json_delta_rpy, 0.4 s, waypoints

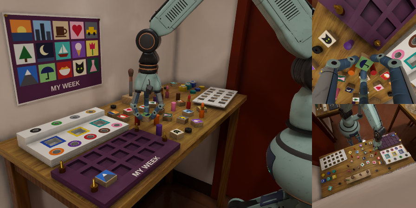R 455 117 64, 0 0 -100, 100 0 0, 35, tips 0 -23 146, 24 13 147, -24 13 147. Base. Camera 116 808 370, 38 -86 -33, -91 -42 4

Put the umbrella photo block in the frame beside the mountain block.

{"arm": {"position": {"x": -13.1, "y": 54.8, "z": 35.2}, "rotation": {"roll": -0.1, "pitch": -0.1, "yaw": 33.2}, "grip": 0.14, "thumb": {"thumb_x": 0.0, "thumb_y": 3.3, "thumb_z": -1.2}, "index": {"index_x": -8.2, "index_y": -3.1, "index_z": -2.8}, "middle": {"middle_x": 8.2, "middle_y": -3.1, "middle_z": -2.8}}}
